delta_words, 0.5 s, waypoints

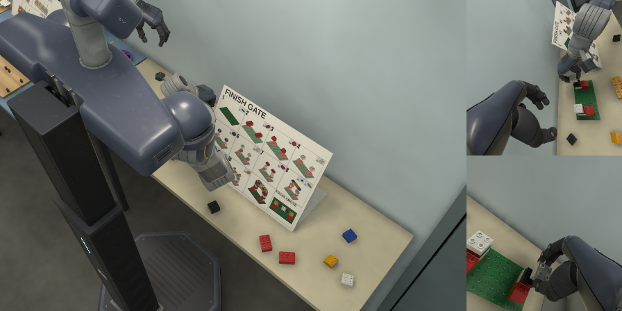R -120 1215 1118, 1 100 2, 64 -2 77, 26, tips 15 25 124, 24 66 126, 7 66 125, -10 42 56, -22 42 51. L -274 1016 1246, 0 100 0, -97 0 22, 42, tips 15 -18 125, 24 -75 125, 6 -75 125, -10 -41 66, -21 -39 59. Base. Camera 1328, 0 80 60, 100 1 0

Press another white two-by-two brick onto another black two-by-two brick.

R right 1 down 19 near 1 tipnear 1 cw 1 close 15t503531488i498483495m499484494r500500500l501500500 L right 0 open 1t500500500i500500500m500499500r500500499l501500500 B500500500
